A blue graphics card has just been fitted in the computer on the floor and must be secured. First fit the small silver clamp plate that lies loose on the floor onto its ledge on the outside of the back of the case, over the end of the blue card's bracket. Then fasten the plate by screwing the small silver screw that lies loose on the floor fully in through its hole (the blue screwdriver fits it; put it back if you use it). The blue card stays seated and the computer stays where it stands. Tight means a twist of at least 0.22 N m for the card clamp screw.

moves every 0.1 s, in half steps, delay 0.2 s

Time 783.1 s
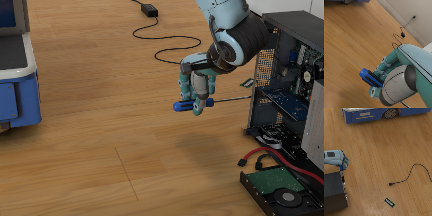C529 R522622478501599517462484591019t518538648i525575649m505574650r485572645l467571630e470485455

R500500504486500496500
R499498506470500491500
R498496511456500487500
R498494511450500486500
R495496511448500485500
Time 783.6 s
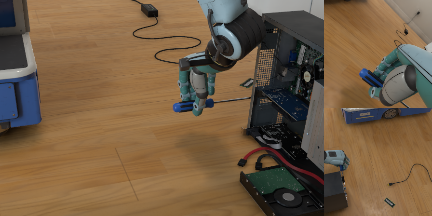C529 R522622478504600506462496593019t518538648i525575649m505574650r485572645l467571630e473477458

R497496512448500485500
R497496512448498485500
R498498511448498485500
R498500511447500484500
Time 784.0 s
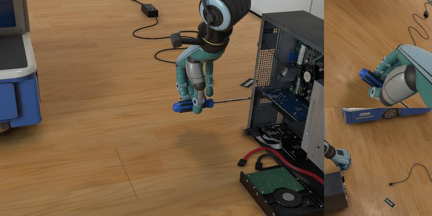C529 R522622478512597479463524590019t518538648i525575649m505574650r485572645l467571630e476464468

R498500511447500484500
R497500512449500483500m500494497
R499502513453498485500
R501502514456498484500e485508578
